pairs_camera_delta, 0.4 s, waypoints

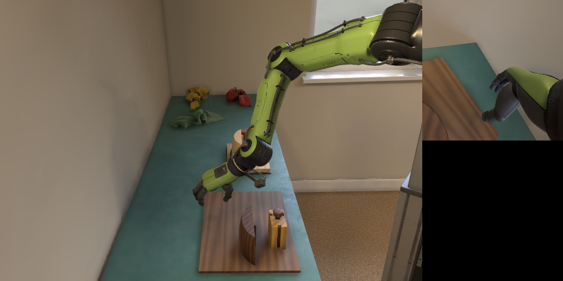R 8 178 1080, -6 68 73, -99 6 -14, 58, tips 15 10 125, 23 83 125, 6 83 125, -10 40 66. Base. Camera 1547, -4 -90 -44

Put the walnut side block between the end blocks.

position x=+92 y=-8 z=-75 rotation rx=+1.1 ry=+10.6 rz=+2.0 grip=+1 thumb thumb_x=+0 thumb_y=+0 thumb_z=+0 index index_x=+0 index_y=+0 index_z=+0 middle middle_x=+0 middle_y=+0 middle_z=+0 ring ring_x=+0 ring_y=+0 ring_z=+0 | base forward=+0 left=+0 turn_left=+0.0
